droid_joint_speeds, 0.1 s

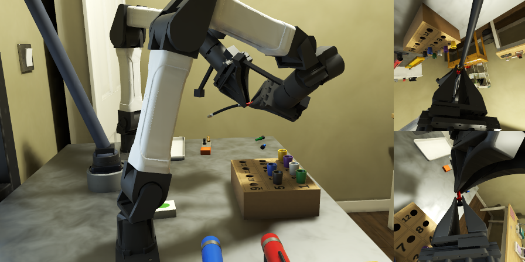R joints 17 16 95 47 32 57, 367 -37 193, -6 87 -50, 50 45 73, 13. L joints 51 2 98 35 96 -16, 353 -9 190, 54 -48 -69, 81 52 27, 11. Camera 65 -876 340, 18 95 -24, 98 -19 -3

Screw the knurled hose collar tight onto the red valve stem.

[0.00, 0.00, 0.00, 0.00, -0.01, 0.00, 0.97, 0.86, 0.08, 0.65, -1.01, 2.18, -0.70, 0.90]
